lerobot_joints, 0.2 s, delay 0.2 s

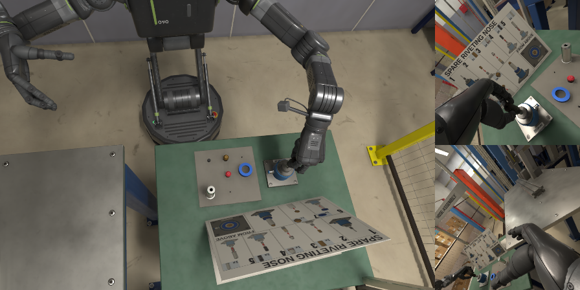R joints 39 71 14 121 -88 66 -85, 431 -285 386, 35 91 -24, 91 -39 -13, 96, tips 15 -12 123, 21 106 124, 4 106 125, -13 107 122, -28 104 102. L joints 78 42 -46 76 63 -80 8, 638 298 151, 1 0 -100, -97 25 -1, 13, tips 15 -30 125, 24 -59 126, 6 -59 125, -10 -43 56, -22 -42 51. Torso joints 245. Base. Camera 825 -33 911, -33 13 -93, 17 98 7
{"right_j1.pos": 39.0, "right_j2.pos": 70.7, "right_j3.pos": 13.8, "right_j4.pos": 121.5, "right_j5.pos": -88.2, "right_j6.pos": 66.3, "right_j7.pos": -84.8, "right_grip.pos": 100, "right_thumb_x.pos": 14.9, "right_thumb_y.pos": -12.0, "right_thumb_z.pos": 123.1, "right_index_x.pos": 21.1, "right_index_y.pos": 105.7, "right_index_z.pos": 124.2, "right_middle_x.pos": 3.9, "right_middle_y.pos": 106.3, "right_middle_z.pos": 125.3, "right_ring_x.pos": -12.6, "right_ring_y.pos": 106.7, "right_ring_z.pos": 121.6, "right_little_x.pos": -28.2, "right_little_y.pos": 104.4, "right_little_z.pos": 102.2, "left_j1.pos": 78.2, "left_j2.pos": 42.1, "left_j3.pos": -46.3, "left_j4.pos": 75.9, "left_j5.pos": 62.5, "left_j6.pos": -79.7, "left_j7.pos": 8.1, "left_grip.pos": 14, "left_thumb_x.pos": 15.4, "left_thumb_y.pos": -30.5, "left_thumb_z.pos": 124.5, "left_index_x.pos": 23.9, "left_index_y.pos": -58.6, "left_index_z.pos": 126.1, "left_middle_x.pos": 5.7, "left_middle_y.pos": -58.6, "left_middle_z.pos": 125.4, "left_ring_x.pos": -9.9, "left_ring_y.pos": -42.9, "left_ring_z.pos": 56.1, "left_little_x.pos": -21.8, "left_little_y.pos": -41.7, "left_little_z.pos": 50.8, "t1.pos": 245.3, "forward.pos": 0.0, "left.pos": 0.0, "turn_left.pos": 0.0}

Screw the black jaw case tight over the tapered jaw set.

{"right_j1.pos": 39.1, "right_j2.pos": 70.7, "right_j3.pos": 13.7, "right_j4.pos": 121.5, "right_j5.pos": -88.2, "right_j6.pos": 66.3, "right_j7.pos": -84.8, "right_grip.pos": 100, "right_thumb_x.pos": 14.9, "right_thumb_y.pos": -12.0, "right_thumb_z.pos": 123.1, "right_index_x.pos": 21.1, "right_index_y.pos": 105.6, "right_index_z.pos": 124.3, "right_middle_x.pos": 3.9, "right_middle_y.pos": 106.3, "right_middle_z.pos": 125.3, "right_ring_x.pos": -12.6, "right_ring_y.pos": 106.7, "right_ring_z.pos": 121.6, "right_little_x.pos": -28.2, "right_little_y.pos": 104.3, "right_little_z.pos": 102.2, "left_j1.pos": 82.9, "left_j2.pos": 37.2, "left_j3.pos": -44.5, "left_j4.pos": 54.3, "left_j5.pos": 84.8, "left_j6.pos": -85.3, "left_j7.pos": -41.4, "left_grip.pos": 1, "left_thumb_x.pos": 14.4, "left_thumb_y.pos": -41.6, "left_thumb_z.pos": 121.5, "left_index_x.pos": 22.6, "left_index_y.pos": -51.2, "left_index_z.pos": 124.2, "left_middle_x.pos": 5.7, "left_middle_y.pos": -55.1, "left_middle_z.pos": 124.0, "left_ring_x.pos": -10.1, "left_ring_y.pos": -42.8, "left_ring_z.pos": 55.9, "left_little_x.pos": -21.2, "left_little_y.pos": -41.4, "left_little_z.pos": 51.2, "t1.pos": 245.2, "forward.pos": 0.0, "left.pos": 0.0, "turn_left.pos": 0.0}
